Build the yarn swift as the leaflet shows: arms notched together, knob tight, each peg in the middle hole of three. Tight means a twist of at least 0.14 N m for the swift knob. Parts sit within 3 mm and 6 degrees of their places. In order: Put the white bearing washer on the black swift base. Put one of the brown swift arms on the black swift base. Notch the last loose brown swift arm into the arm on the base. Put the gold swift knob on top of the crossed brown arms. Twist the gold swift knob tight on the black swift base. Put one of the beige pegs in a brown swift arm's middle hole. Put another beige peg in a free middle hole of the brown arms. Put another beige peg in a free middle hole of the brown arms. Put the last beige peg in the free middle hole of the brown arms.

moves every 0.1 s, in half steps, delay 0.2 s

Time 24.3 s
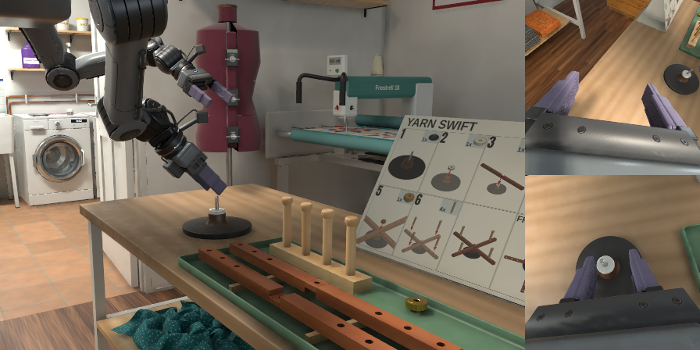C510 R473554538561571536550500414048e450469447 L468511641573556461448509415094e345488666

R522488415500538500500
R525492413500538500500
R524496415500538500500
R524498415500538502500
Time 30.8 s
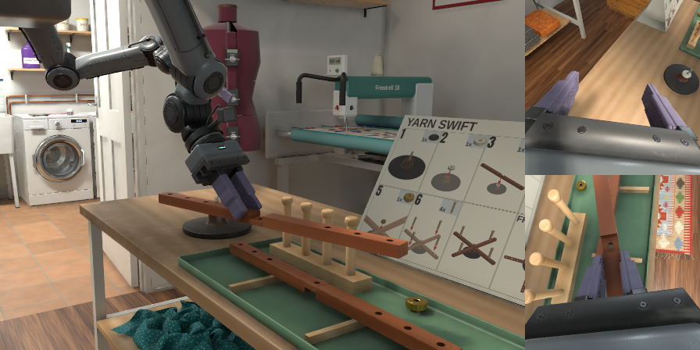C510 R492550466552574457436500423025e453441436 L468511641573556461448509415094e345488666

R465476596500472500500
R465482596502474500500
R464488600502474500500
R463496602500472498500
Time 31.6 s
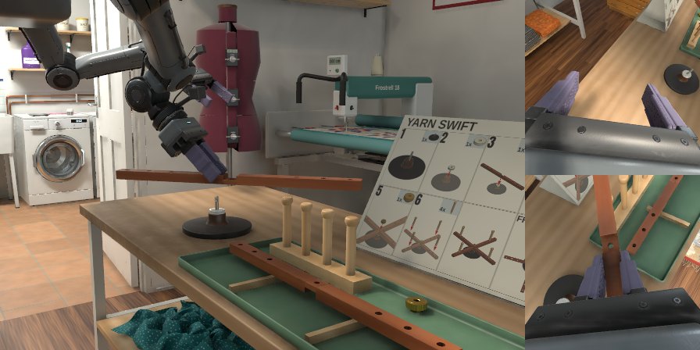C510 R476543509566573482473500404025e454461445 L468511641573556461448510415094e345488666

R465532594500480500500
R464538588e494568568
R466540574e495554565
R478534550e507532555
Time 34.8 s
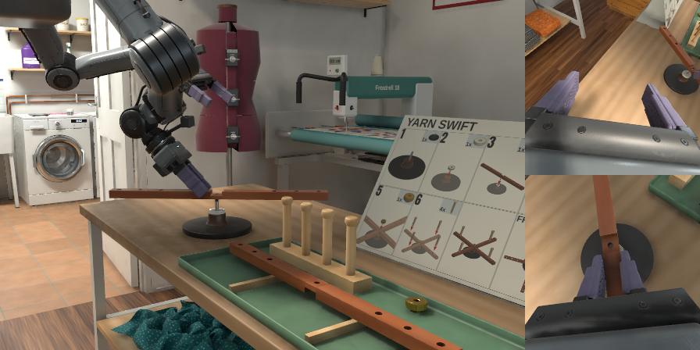C510 R466559547567574493490500401025e457488478 L468511641573556461448509415094e345488666

hold
R502506500
R502512500
R502514500
R502512500
R502508500
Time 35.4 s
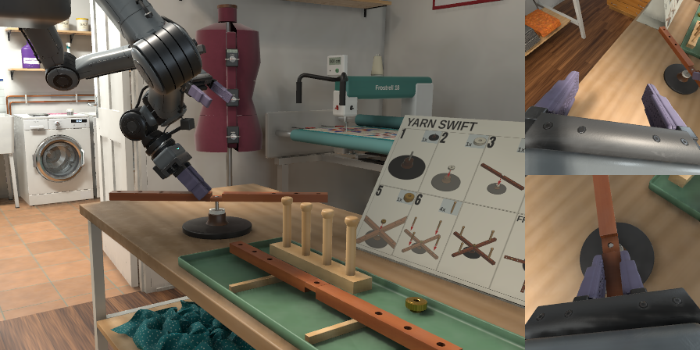C510 R466561547567574493490500401025e458488479 L468511641573556461448510415094e345488666

hold
hold
R502500499
R502494499
hold
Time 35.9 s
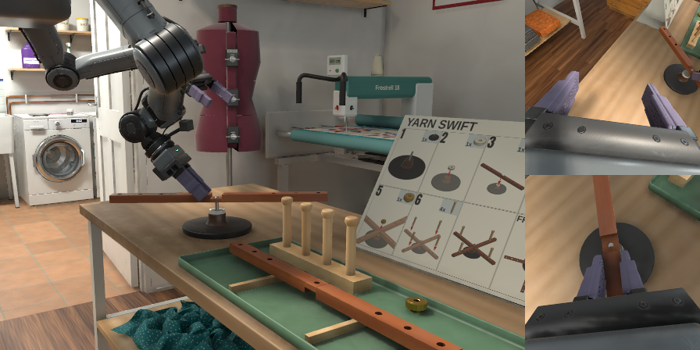C510 R466561547568573493489500401025e458488480 L468511641573556461448509415094e345488666

hold
R502504500
R502508500
R502506500
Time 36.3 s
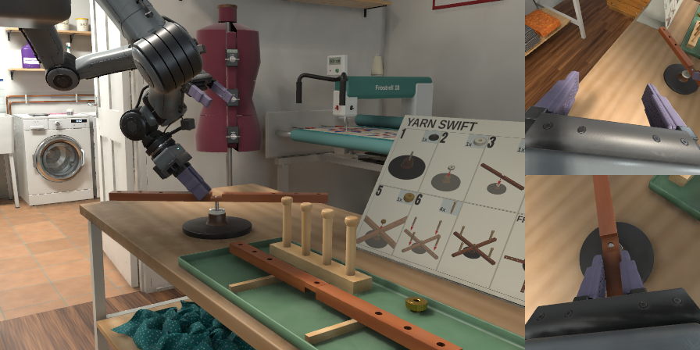C510 R466560546567574493490500401025e458487479 L468511641573556461448509415094e345488666

R502506500500500500500
hold
hold
R502500500
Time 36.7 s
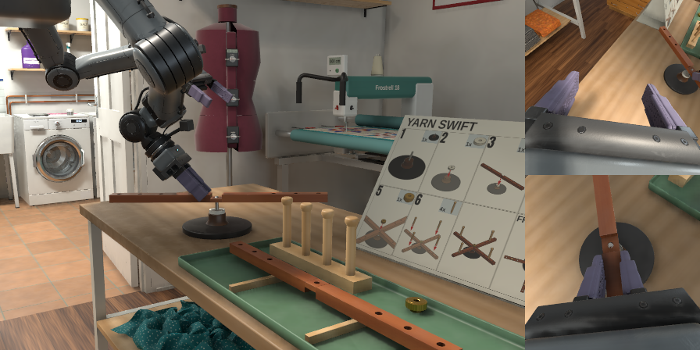C510 R466561546568573493489500401025e458488480 L468511641573556461448509415094e345488666

R502494500
hold
R500498500
R500504500
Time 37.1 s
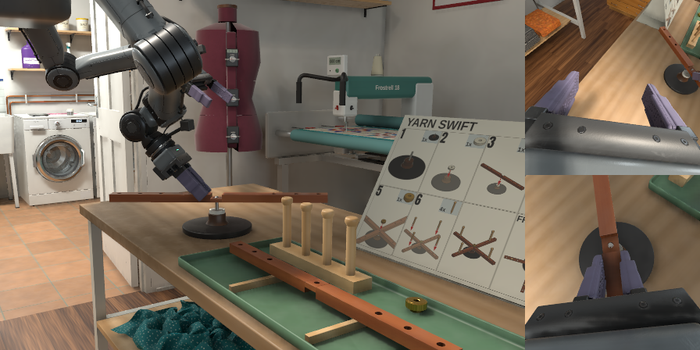C510 R466561546567574493489500401025e458488479 L468511641573556461448509415094e345488666

R500508500
R500506500
hold
hold
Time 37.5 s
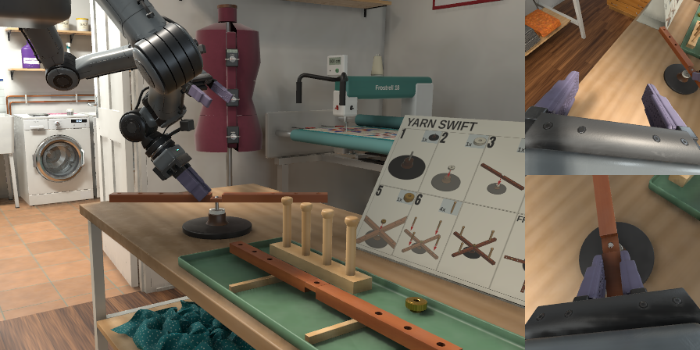C510 R466561546568573493489500401025e458488480 L468511641573556461448509415094e345488666

R502500500
R502494499
hold
R500498500
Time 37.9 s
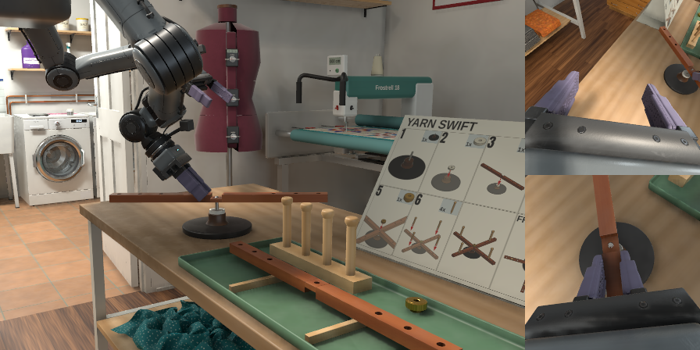C510 R466561546568573493489500401025e458488480 L468511641573556461448509415094e345488666

R502504500
R502508500
R502506500
hold
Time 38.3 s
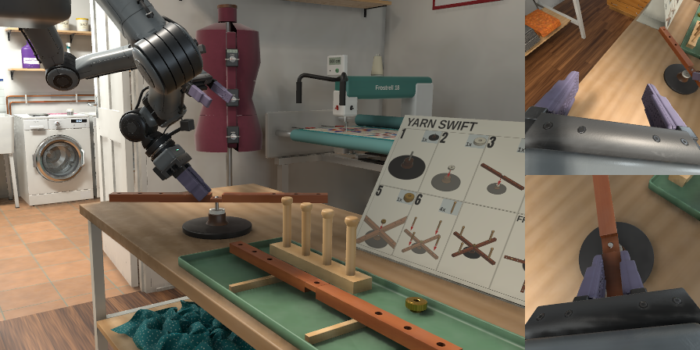C510 R466561546568573493489500401025e458488479 L468511641573556461448509415094e345488666

hold
R502500500
R502494500
hold
R500498500
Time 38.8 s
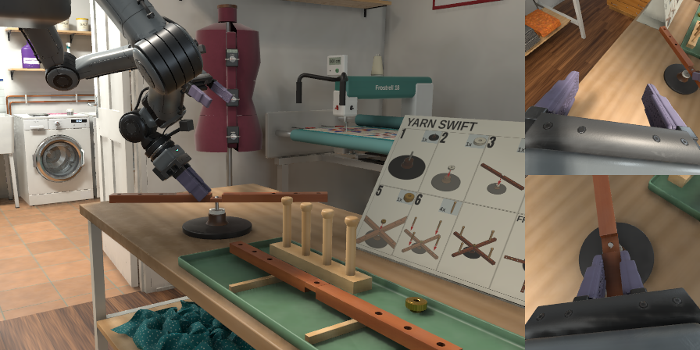C510 R466561546568573493489500401025e458488479 L468511641573556461448509415094e345488666

R500504500
R500508500
R500506500
R500506500
